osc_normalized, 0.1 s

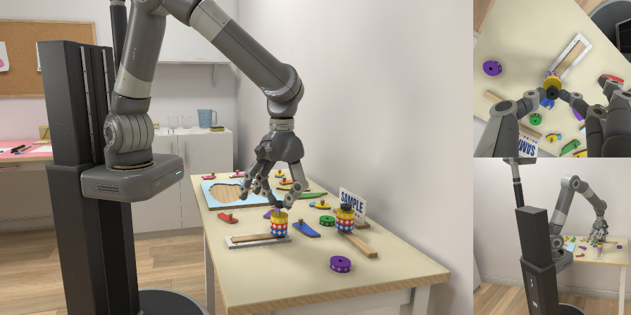R 525 -42 112, 0 0 -100, -92 40 0, 22, tips 0 -23 175, 30 95 176, 0 22 177, -30 97 176. Base. Camera 653 -795 396, -30 93 -23, 95 31 -1

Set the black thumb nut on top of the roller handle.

[0.000, -0.001, -0.012, -0.012, -0.029, 0.000, 0.91, 0.000, 0.000, 0.000, 0.000, 0.000, 0.000, 0.000, 0.000, 0.000, 0.000, 0.000, 0.000, 0.000, 0.000, 0.000]
